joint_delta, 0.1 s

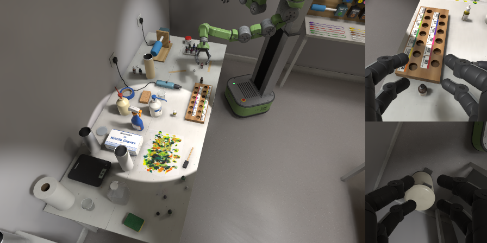R joints 78 -7 87 35 116 152 -52, 171 -634 174, 0 0 -100, 0 100 0, 28, tips 18 -22 146, 18 22 147, -18 22 147, -18 -22 147. L joints -18 39 19 45 -15 -119 -151, 693 210 191, 27 77 -57, 94 -33 0, 44, tips 18 30 146, 18 -30 146, -18 -30 146, -18 30 146. Torso joints 669. Base. Camera 1212 1461 1328, -16 -55 -82, -96 27 1

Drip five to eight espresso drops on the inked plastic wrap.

R500504501497496504496501t500500500i500501500m500501500r500499500 L500498505501501497498499t500499500i500500500m500500500r500500500 T475 B500500500
